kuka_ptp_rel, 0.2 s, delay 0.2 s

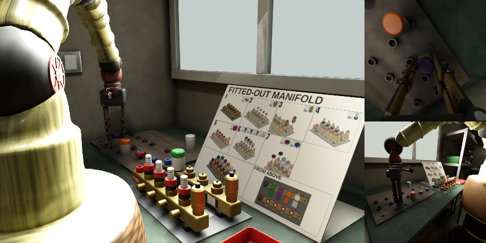R joints -72 46 22 57 0 55 5, 257 717 910, 0 -1 -100, -93 38 0, 36. Torso joints 262. Base. Camera 104 -442 1215, 34 91 -22, 93 -36 -3

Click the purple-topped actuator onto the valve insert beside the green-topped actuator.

PTP_REL {A1 0.96, A2 -5.57, A3 0.93, A4 4.36, A5 0.02, A6 0.26, A7 -0.97}
GRIP(25.8)
